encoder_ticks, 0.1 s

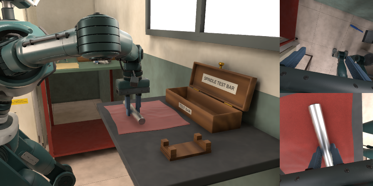R joints 110 55 -117 118 -84 77 -26, 400 -235 19, -1 0 -100, -100 9 1, 24. L joints 86 -21 68 103 89 111 99, 408 407 122, 0 0 -100, 0 -100 0, 110. Torso joints 344. Base. Camera 112 -974 328, 37 88 -29, 92 -39 -1
3303,2677,722,3385,1093,2919,1749,24,3026,1804,2826,3222,3062,3305,3172,110,344,0,0,2048

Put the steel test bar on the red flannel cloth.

3297,2677,721,3385,1088,2915,1750,0,3026,1805,2826,3223,3062,3305,3171,110,344,0,0,2048
